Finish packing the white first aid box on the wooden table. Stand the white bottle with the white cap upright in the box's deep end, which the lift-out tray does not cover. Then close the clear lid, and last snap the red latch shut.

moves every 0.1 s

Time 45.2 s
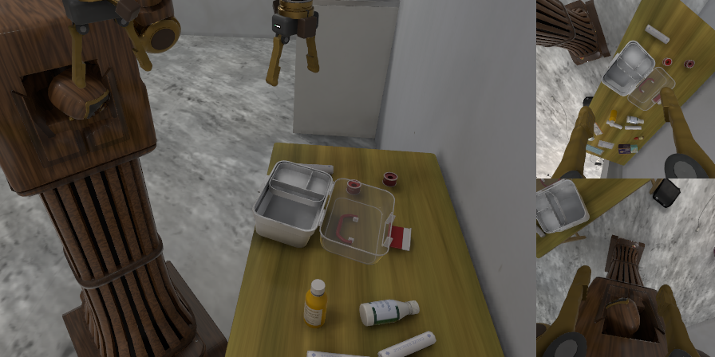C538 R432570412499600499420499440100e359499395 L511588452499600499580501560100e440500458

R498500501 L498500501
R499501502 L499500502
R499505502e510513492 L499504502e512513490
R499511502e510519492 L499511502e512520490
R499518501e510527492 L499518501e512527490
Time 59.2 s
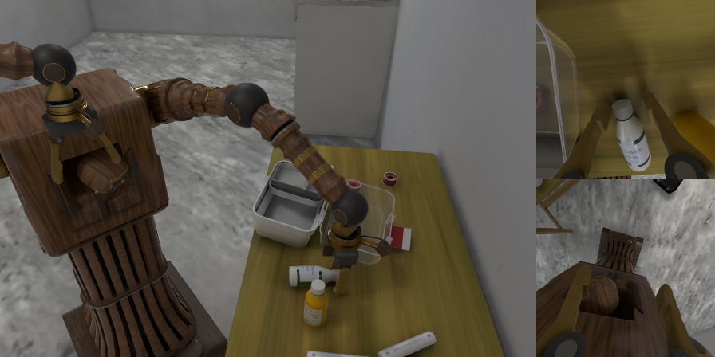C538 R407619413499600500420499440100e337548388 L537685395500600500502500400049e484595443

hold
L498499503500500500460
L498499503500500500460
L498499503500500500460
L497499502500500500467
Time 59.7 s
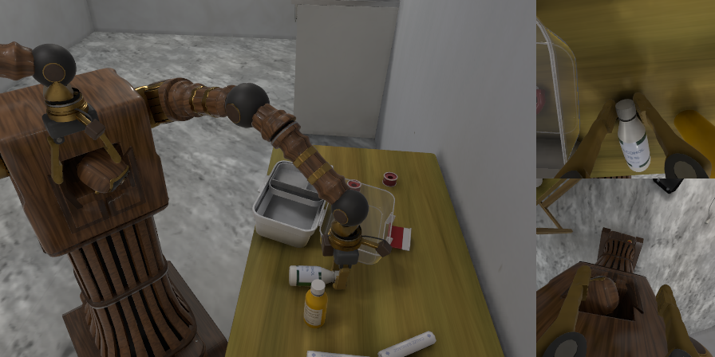C538 R407619413499600500420499440100e337548388 L538685395500600500502500400025e484595443

hold
hold
hold
Le508523500
L498499503e512523506
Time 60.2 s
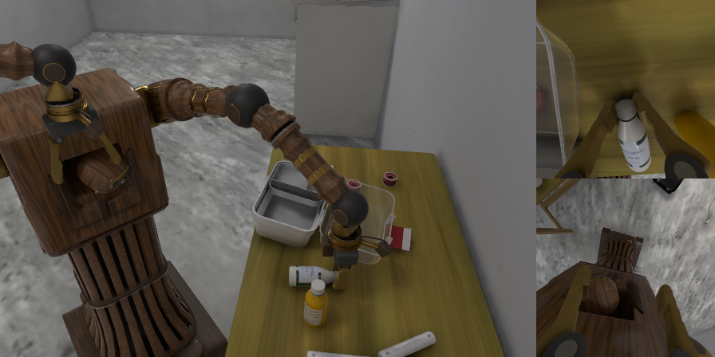C538 R407619413499600500420499440100e337548388 L537685395500600500502500400024e485596443

Le516525509
Le516526509
Le514527507
L498498503e513527506
L498491503500499499500e508521502
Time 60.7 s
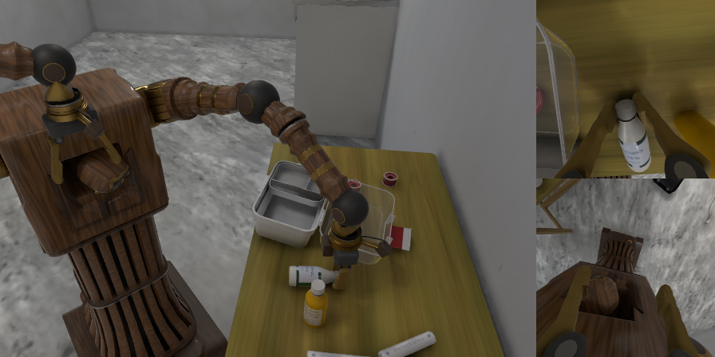C538 R407619413500600500420499440100e337548388 L537685395499600500502500400024e491597450

L498481503501499497500e503512497
L499465503504497494500
L498452504507494490500
L497442506511490485500
L495436510514486480500
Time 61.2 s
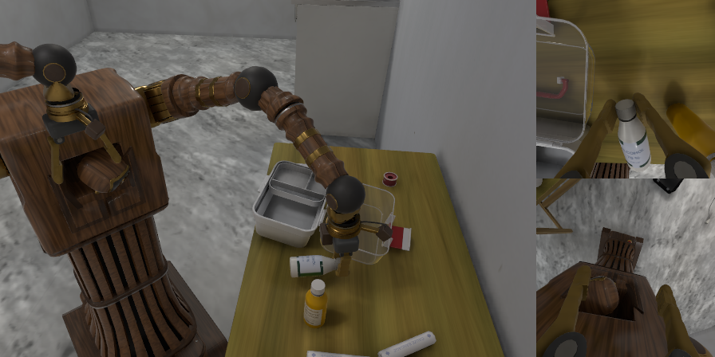C538 R407620413499600500420499440100e337548388 L538672395509599507508506401024e488588451

L492433515517483475500
L489433520520481471500
L485435524522480469500
L483438527523479468500
L479445531523478467500e457505465
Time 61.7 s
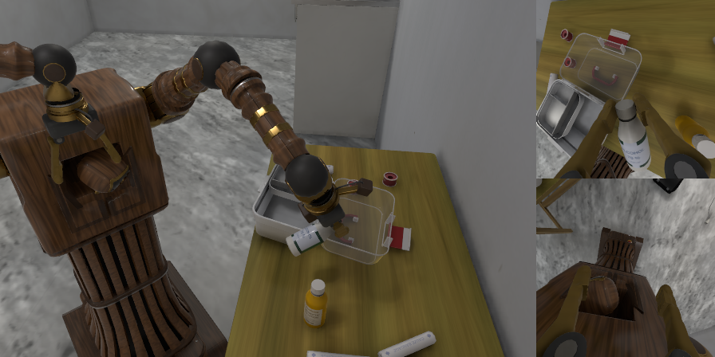C538 R407620413499600500420499440100e337548388 L535649402537586534535521409024e467573443

L475453535523478467500e461511467
L470461539523478467500e464515469
L467467542523479468500e473518473
L465476544522479469500e486519479
L464485545521480470500e496521482
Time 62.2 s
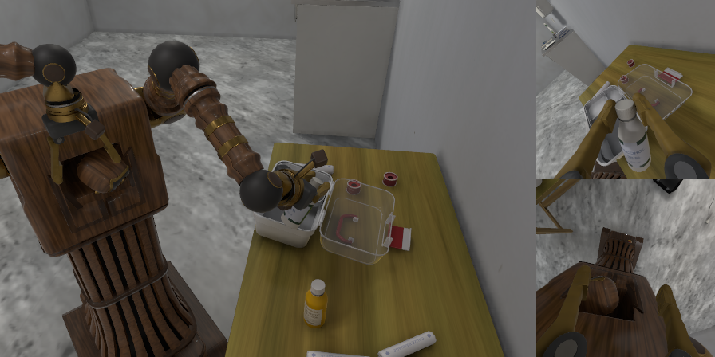C538 R406620413499600500420499440100e337548388 L523630418553543573573520435024e450571435

L463497546519481472500e502524483
L462507546518483474500e506527482
L464513542516485478500e512529484
L468515537513487482500e512529484
L478511525509491488500e511526486
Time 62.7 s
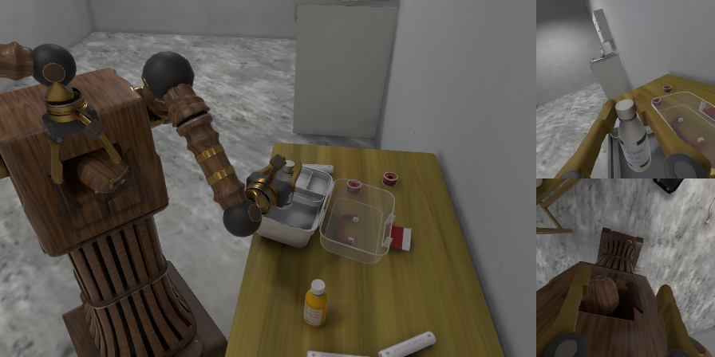C538 R407620413499600500420499440100e337548388 L510632436543506590590503456024e448575431

L487506514
hold
hold
hold
hold
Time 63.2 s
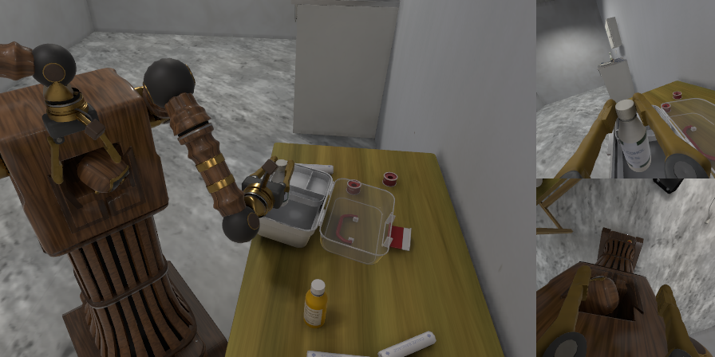C538 R407619413499600500420499440100e337548388 L507634439539500592592500461024e449577430

hold
hold
L499500502
hold
hold
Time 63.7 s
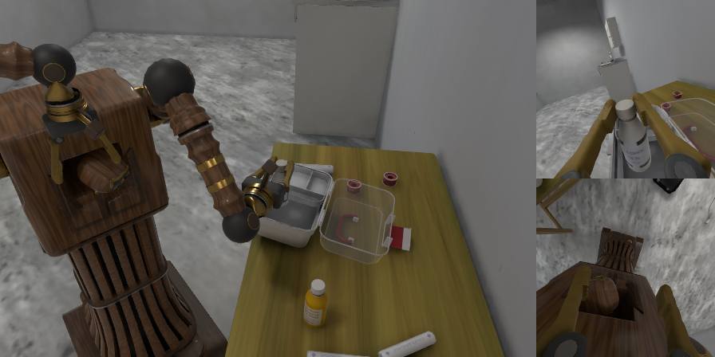C538 R407620413499600500420499440100e337548388 L507634439539500592592500461024e449577430

hold
L498510502
L498522502500500499500
L499535502
L500542501500500499500
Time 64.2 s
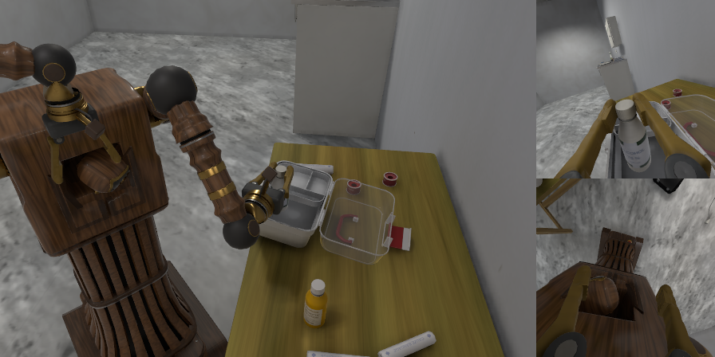C538 R407619413499600500420499440100e337548388 L506638439539500592592500461024e450581428

L499544502499500499500
L499542502
L499534502
L499526501
L499518502
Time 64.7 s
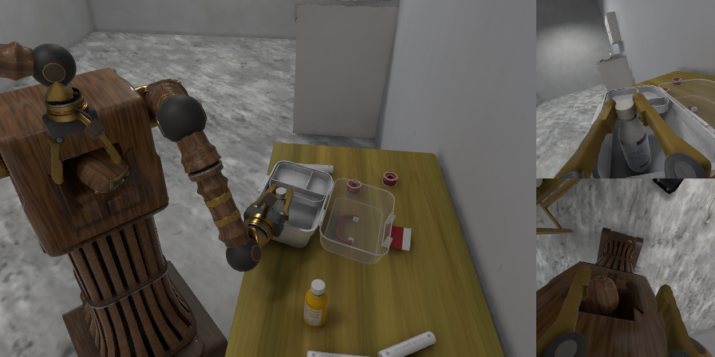C538 R407620413500600500420499440100e337548388 L507655439539500592592498461024e454593423

L499513502
hold
L499503501
hold
hold
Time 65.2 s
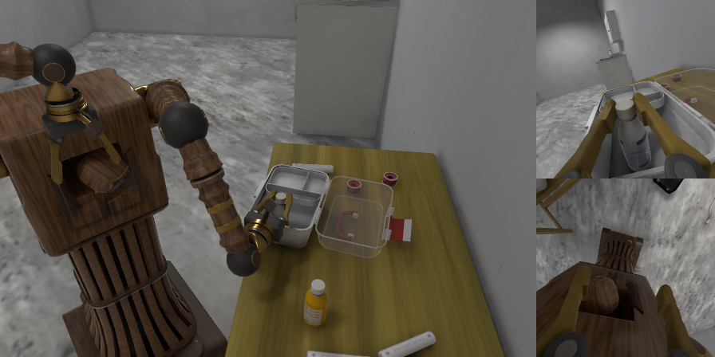C538 R406619413500600500420499440100e337548388 L507659439539500592592498461024e454596423

hold
L499501501500500500540
L499501501500500500540
L499500501500500500540
L498499502499500500540
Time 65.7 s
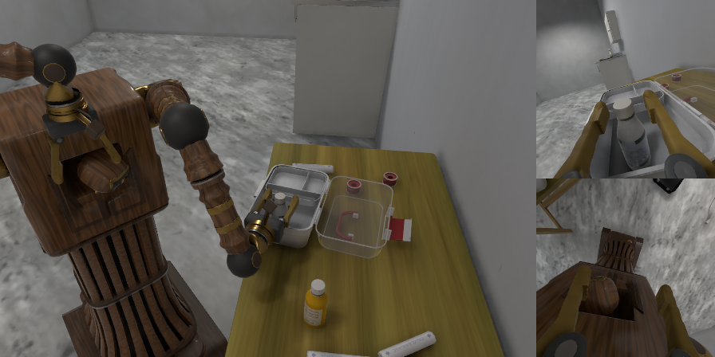C538 R407620413499600500420499440100e337548388 L507660439539499592592498461065e454596422

L498499502499500500535
hold
L499499501
hold
hold
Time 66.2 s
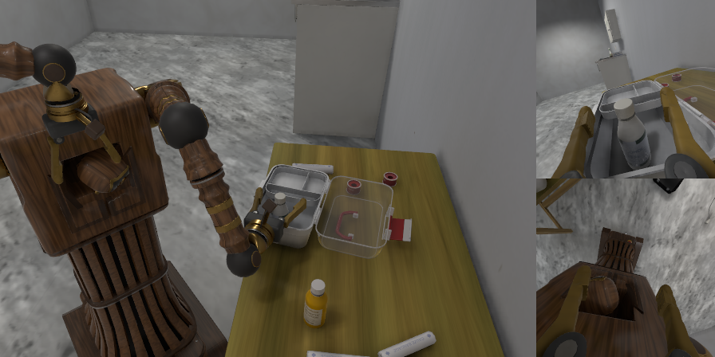C538 R407620413499600500420499440100e337548388 L507660439539500592592498461100e454596423

hold
R499498501 L499498502
R499494501e508500492 L499494502e509507499
R499487501e509493492 L499487502e509501499
R500480502e509485492 L499480502e508494499
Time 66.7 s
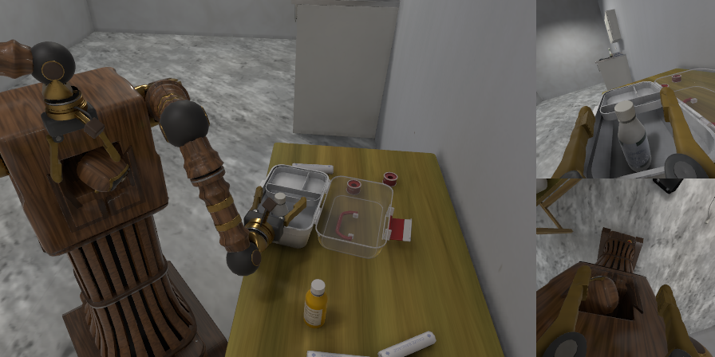C538 R407618413499600500420499440100e337546388 L507658439539500592592498461100e455594423

R500474502e509480493 L499474501e506488498
R499468502e508477493 L499468501e505483499
R499466502e507476493 L499465501e504481499
R499467502e507476493 L499467502e505482498
R499470502e508477493 L499469502e505485498
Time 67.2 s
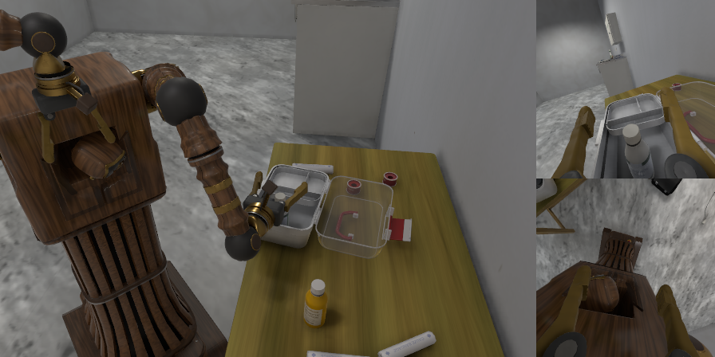C538 R407606413499600500420499440100e336535388 L507646439539500592592498461100e455582423

R500473501e509478492 L499473502e506487497
R499473501e509478492 L499473501e506488497
R499472501e509478492 L499472501e506487497
R499473502e509478492 L499473501e506488497
R499473502e510478492 L499473502e506487498
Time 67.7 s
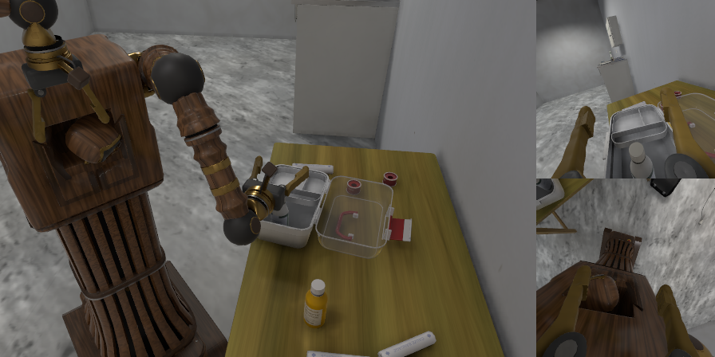C538 R407595413499600500420499440100e336524388 L507635439539500592592498461100e454571423

R499473502e510478491 L499473502e506488498
R499472502e510478491 L499473502e507487498
R499472502e510478491 L499472501e506487498
R500472502e510478492 L498472501e506487498
R500473502e510478492 L498473501e506488497
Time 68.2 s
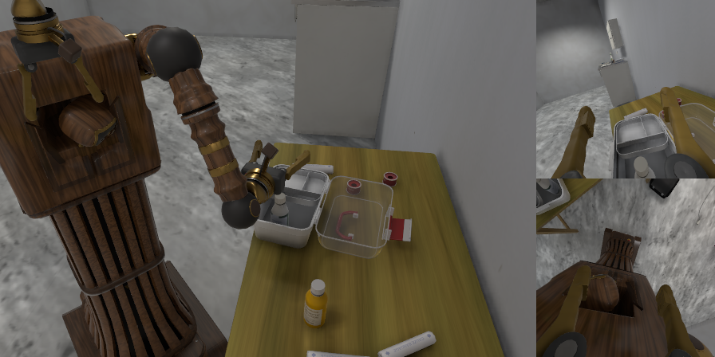C538 R407583413499600500420499440100e336513388 L507624439539500592592498461100e454560423

R499473501e510478492 L499472502e506488497
R499474501e510478491 L499474502e507489497
R499478502e511478490 L499478502e508492497
R499484502e511485490 L499485501e508499497
Le508507497
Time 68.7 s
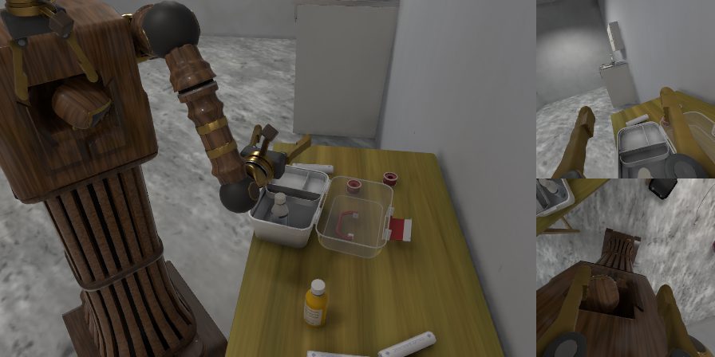C538 R407574413500600500420500440100e336502388 L507614439539500592592498461100e455550423

hold
hold
L511504501497505506500
L525511499493510512500
L542519497489516519500
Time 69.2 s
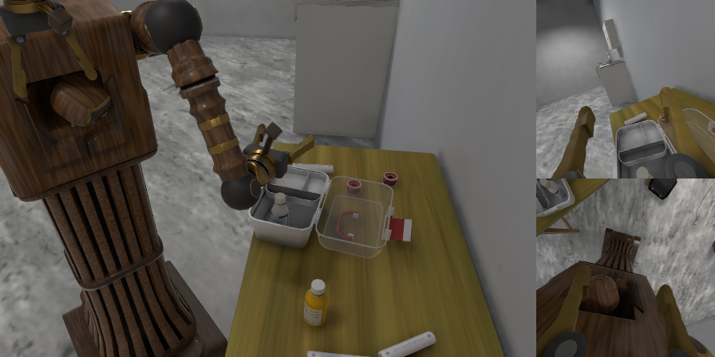C538 R406573413499600500420499440100e336501388 L510615439543505590590502457100e456548424

L552525494487520523500
L557529493486524525500
L558531492486526526500
L559532492486527525500
L558533492487529524500e543504528
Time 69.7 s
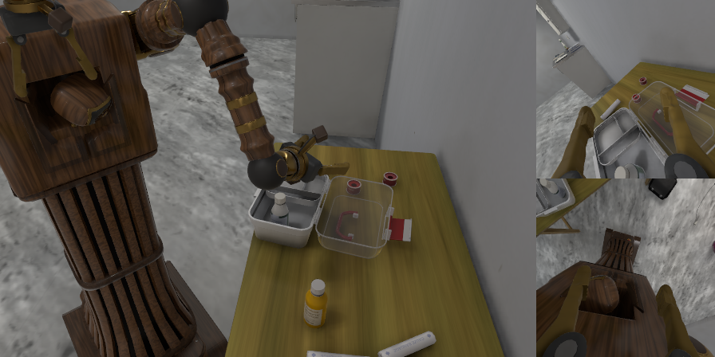C538 R407573413500600500420499440100e336501388 L533627435560538570569520430100e468543432

L558534492487530522500
L556535492487531520500
L555535492488531518500
L554536492488532517500
L553537493488532515500
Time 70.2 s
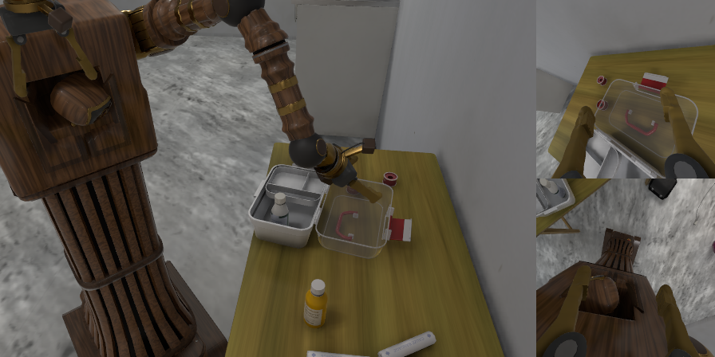C538 R407573413500600500420499440100e336501388 L556642431567566535528521406100e484543445

L551538493488533514500e545540541
L549538494488533512500e545549544
L546537493488532511500e543558549
L541532494489529508500
L535525497490525505500
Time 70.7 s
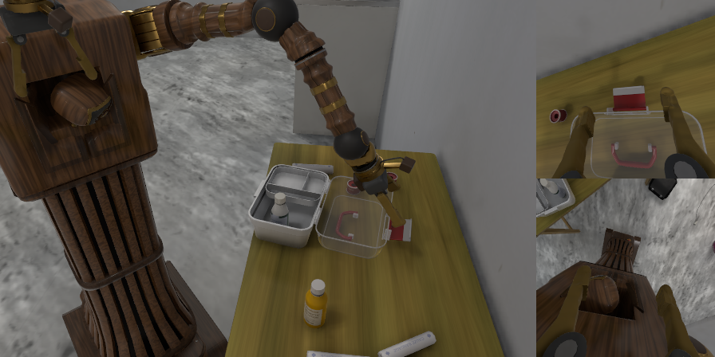C538 R407573413500600500420500440100e336501388 L575658426560580498486509401100e500558463

L524513501492517502500
L512504505
hold
hold
hold
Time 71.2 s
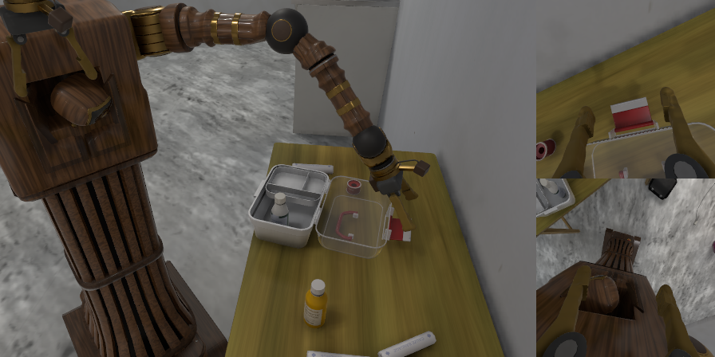C538 R407573413500600500420499440100e336501388 L584663426555582481468500405100e505567473

hold
L495503501
L496508500
L498514499
L500517499
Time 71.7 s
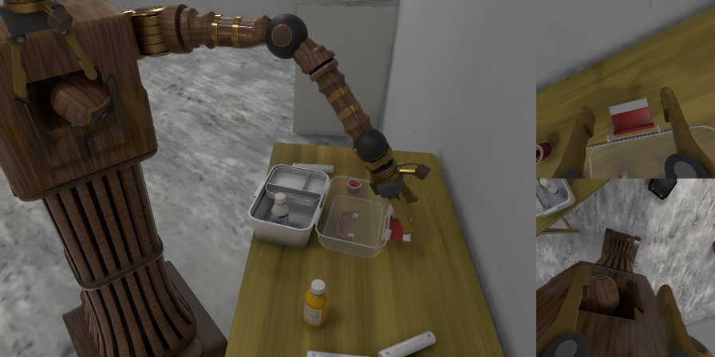C538 R407573413499600500420499440100e336501388 L585666425555582481468500405100e505570473

L500519500
L500520501
L499519500
L499518500
L498515500
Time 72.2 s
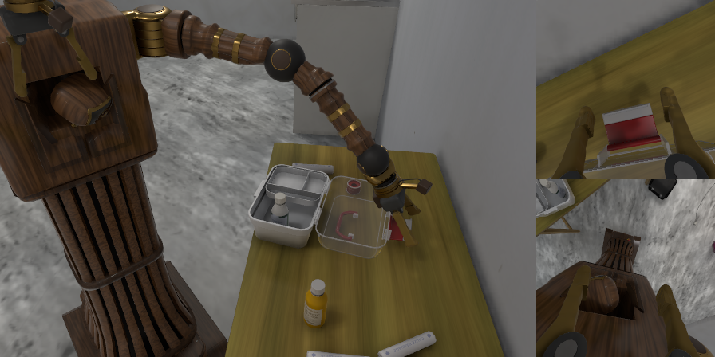C538 R407573413500600500420499440100e336501388 L588675424555582481468500405100e504584471

L496514503500500500500
L493508505
L492503506
L491497505
hold
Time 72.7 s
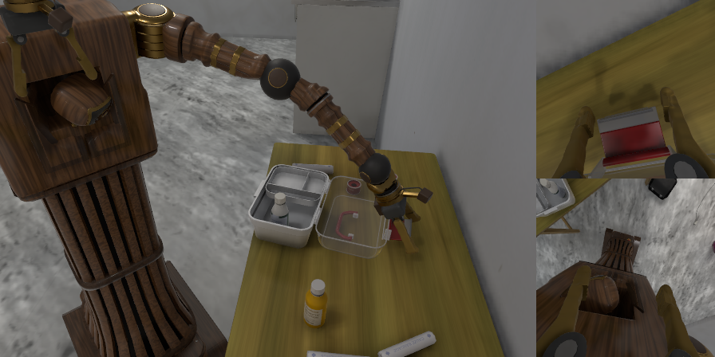C538 R407573413499600500420499440100e336501388 L589681424554582481468500405100e502593470

L490493503500500500500
hold
hold
hold
L491494504
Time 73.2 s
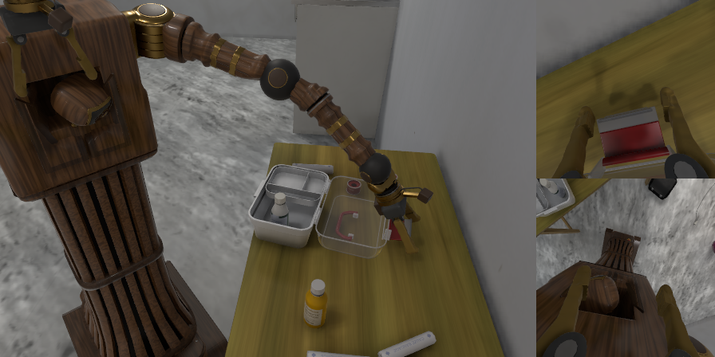C538 R407573413499600500420499440100e336501388 L589681424553582481468500405100e502594470

hold
hold
hold
L490494504500500499476
hold
